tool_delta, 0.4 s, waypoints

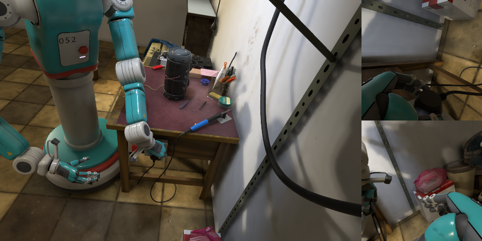R -198 552 392, 73 34 59, 63 0 -78, 63, tips 10 -8 81, 14 69 82, 3 70 83, -8 70 80, -19 69 68. L -10 587 483, -12 90 41, -97 -20 15, 27, tips 9 -9 82, 16 -47 83, 1 -47 82, -6 -29 37, -14 -27 34. Camera 928, 9 64 76, 99 -14 0

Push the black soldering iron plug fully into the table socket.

R500500500 L493500502499499500485t503465485i498516494m502517492r500500500l500500500
